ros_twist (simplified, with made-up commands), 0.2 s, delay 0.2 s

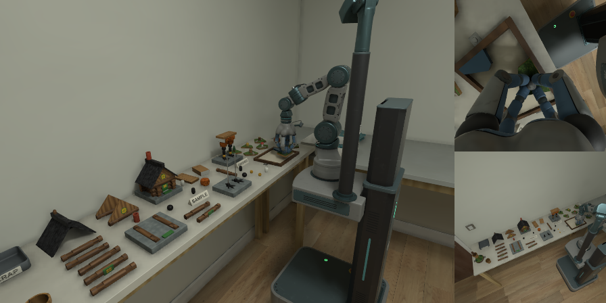R 347 -133 55, 0 0 -100, -22 98 0, 16, tips 0 -16 157, 17 0 157, 0 20 157, -15 0 157. Base. Camera -292 1153 562, 60 -73 -34, -78 -62 -4

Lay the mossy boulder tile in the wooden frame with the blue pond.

twist: {linear: {x: 0.000, y: 0.000, z: 0.000}, angular: {x: 0.00, y: 0.00, z: 0.00}}
gripper: {position: 0.002}
thumb: {thumb_x: 0.000, thumb_y: 0.000, thumb_z: 0.000}
index: {index_x: 0.000, index_y: 0.000, index_z: 0.000}
middle: {middle_x: 0.000, middle_y: 0.000, middle_z: 0.000}
ring: {ring_x: 0.000, ring_y: 0.000, ring_z: 0.000}
cmd_vel: {linear: {x: 0.000, y: 0.000}, angular: {z: 0.00}}
